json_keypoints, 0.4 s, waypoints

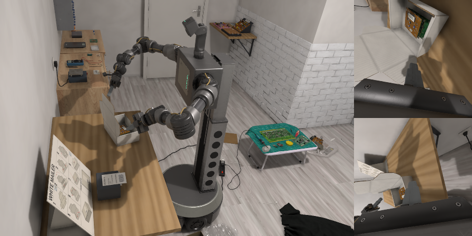R 577 -239 146, 44 64 -63, 3 -71 -71, 0. L 498 191 148, 64 -44 -63, -23 68 -70, 0. Base. Camera 678 1616 1139, -26 -80 -53, -96 26 8
{"right": {"points": [524.9, -315.8, 221.6, 577.1, -231.5, 153.3, 577.7, -245.6, 139.2]}, "left": {"points": [421.7, 242.9, 224.2, 496.0, 197.3, 141.0, 500.6, 183.8, 155.0]}, "base": [0.0, 0.0, 0.000]}

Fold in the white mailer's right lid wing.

{"right": {"points": [524.5, -313.1, 222.3, 576.9, -229.1, 153.8, 577.4, -243.3, 139.7]}, "left": {"points": [421.2, 245.5, 224.5, 495.4, 199.7, 141.5, 500.1, 186.2, 155.5]}, "base": [-6.6, -0.3, 0.108]}
